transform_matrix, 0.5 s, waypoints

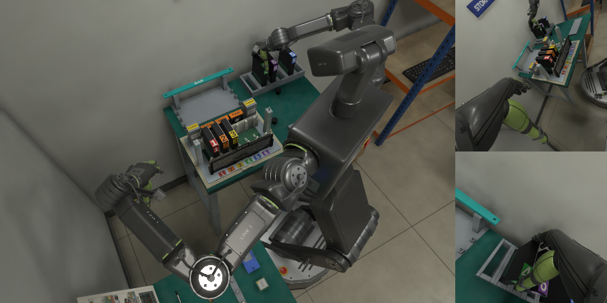R 519 -331 114, -1 0 -100, 93 -37 -1, 96, tips 15 -7 124, 21 107 123, 4 105 125, -12 100 122, -28 99 105. L 346 447 270, -1 -1 -100, -49 87 -1, 96, tips 15 12 123, 21 -106 124, 4 -106 125, -13 -107 122, -28 -104 102. Base. Camera -106 602 1136, 36 -39 -85, -76 -65 -2
right matrix: 0.366 0.930 -0.006 0.519 0.930 -0.366 -0.001 -0.331 -0.004 -0.005 -1.000 0.114; gripper: 0.096; thumb: 0.015 -0.007 0.124; index: 0.021 0.107 0.123; middle: 0.004 0.105 0.125; ring: -0.012 0.100 0.122; little: -0.028 0.099 0.105
left matrix: -0.871 -0.492 -0.011 0.346 -0.492 0.871 -0.013 0.447 0.016 -0.006 -1.000 0.270; gripper: 0.096; thumb: 0.015 0.012 0.123; index: 0.021 -0.106 0.124; middle: 0.004 -0.106 0.125; ring: -0.013 -0.107 0.122; little: -0.028 -0.104 0.102
base: 0.000 0.000 0.000

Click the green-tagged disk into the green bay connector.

right matrix: 0.367 0.930 0.002 0.514 0.930 -0.367 -0.003 -0.310 -0.002 0.003 -1.000 0.184; gripper: 0.083; thumb: 0.016 0.037 0.126; index: 0.020 0.080 0.130; middle: 0.004 0.088 0.126
